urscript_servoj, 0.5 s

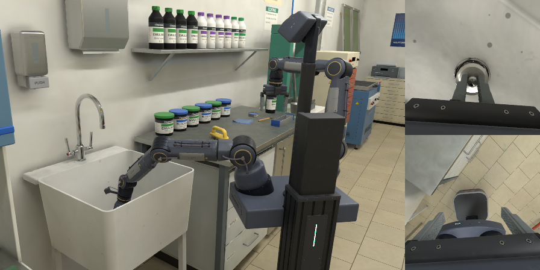R joints -48 21 -15 81 -11 91 34, 399 -51 1155, 0 0 -100, 0 -100 0, 110. L joints 73 73 24 49 -55 35 39, 341 736 604, 7 24 -97, 95 -30 0, 19. Torso joints 497. Camera -1195 602 1490, 95 -17 -28, -17 -98 3
servoj([-0.8363, 0.3578, -0.2667, 1.4095, -0.1987, 1.5809, 0.5942]) # right
rq_move(0) # right
servoj([1.2683, 1.2764, 0.4131, 0.8504, -0.9581, 0.6111, 0.6787]) # left
rq_move(211) # left
set_torso([0.497])

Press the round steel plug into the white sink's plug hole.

servoj([1.2544, 1.3745, 0.4073, 0.7457, -0.9493, 0.5975, 0.6455]) # left
rq_move(255) # left
